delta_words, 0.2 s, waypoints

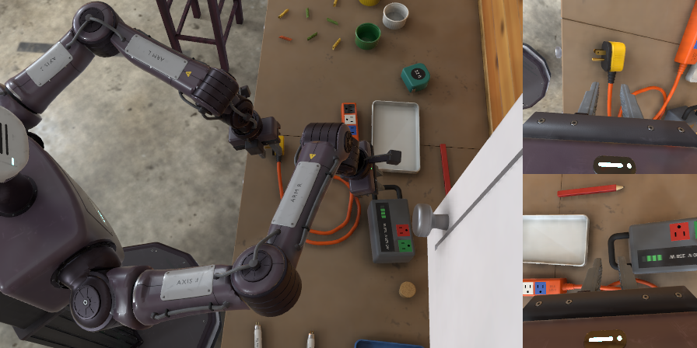R 210 1077 469, 49 87 9, 3 9 -100, 24. L -36 1108 565, 34 94 -1, 94 -34 -2, 32. Camera 2073, -5 91 41, 100 5 0

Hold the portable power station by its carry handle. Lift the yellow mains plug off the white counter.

R right 13 down 25 near 1 tipaway 5 tipright 1 open 1 L right 10 down 24 away 1 tipaway 0 close 6
